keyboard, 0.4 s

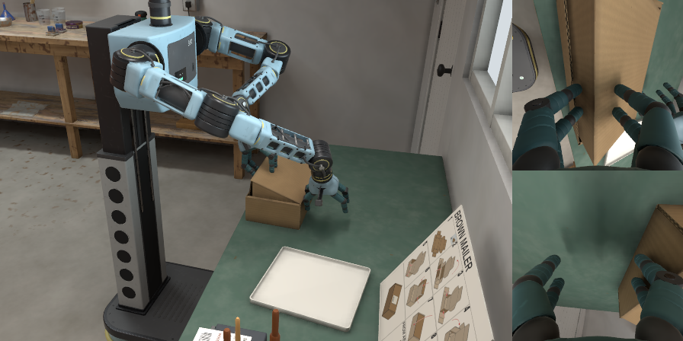R 221 790 1320, 21 90 38, -95 10 28, 98, tips 18 -57 131, 19 57 131, -19 58 131, -19 -57 131. L 33 734 1437, 43 89 -13, 86 -45 -26, 42, tips 19 29 131, 19 -28 131, -19 -29 131, -19 29 131. Base. Camera 1619, 0 46 89, 100 -1 0

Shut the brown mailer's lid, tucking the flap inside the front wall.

L> a6 f9 w2 i4 e1 j13 z10 thumb 0 7 0 index 0 -7 0 middle 0 -7 0 ring 0 7 0
